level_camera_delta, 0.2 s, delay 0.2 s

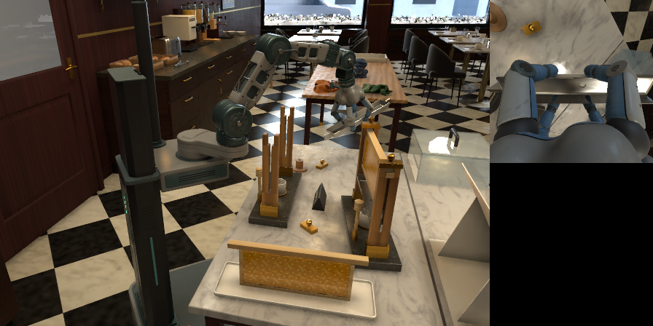R 429 476 1469, 29 94 16, 91 -22 -35, 70, tips 0 -45 157, 44 0 157, 0 44 157, -43 0 157. Base. Camera 712, 0 41 91, 100 1 0

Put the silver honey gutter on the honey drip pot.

R487447492513534505485t500514497i476500493m500477493r523500493 B500500500
